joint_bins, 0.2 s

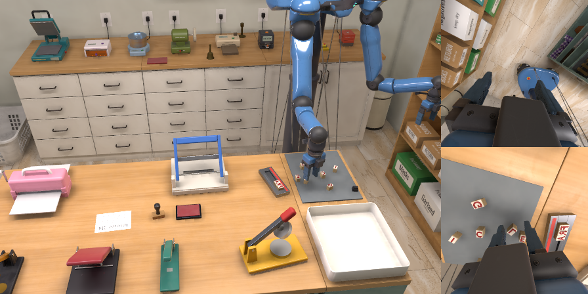R joints 24 24 81 -1 -104 -28, 533 -422 83, 0 -1 -100, 6 -100 1, 42. L joints 26 11 102 0 -114 -26, 451 395 101, 0 0 -100, 0 -100 0, 94. Torso joints 796. Base. Camera 1580 -1398 1266, -72 36 -60, 44 90 0

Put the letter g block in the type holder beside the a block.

111 133 120 129 131 137 114 128 128 128 128 128 128 255 128 128 128 128
